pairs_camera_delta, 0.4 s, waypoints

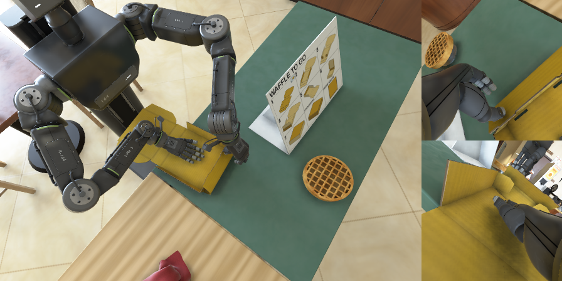R -99 41 931, 35 37 86, 86 23 -45, 26, tips 46 87 63, 22 121 81, 3 130 85, -15 122 81, -34 102 73. L 75 57 791, -17 25 96, -81 -59 1, 33, tips 13 -17 104, 17 -62 105, 3 -62 105, -11 -63 102, -23 -64 92. Base. Camera 826, -8 -41 -91

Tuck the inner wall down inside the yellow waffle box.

R: position x=+0 y=+0 z=+1 rotation rx=+0.0 ry=-0.2 rz=+0.1 grip=-1 thumb thumb_x=+0 thumb_y=+0 thumb_z=+0 index index_x=+0 index_y=-1 index_z=+1 middle middle_x=+1 middle_y=-1 middle_z=+0 ring ring_x=+0 ring_y=-1 ring_z=+1 little little_x=+0 little_y=+1 little_z=-1 | L: position x=-12 y=+2 z=+28 rotation rx=+0.3 ry=-0.5 rz=+0.1 grip=-10 thumb thumb_x=+0 thumb_y=+0 thumb_z=+0 index index_x=+0 index_y=-1 index_z=+0 ring ring_x=+0 ring_y=+0 ring_z=+0 little little_x=+0 little_y=+0 little_z=+0 | base forward=+0 left=+0 turn_left=+0.0
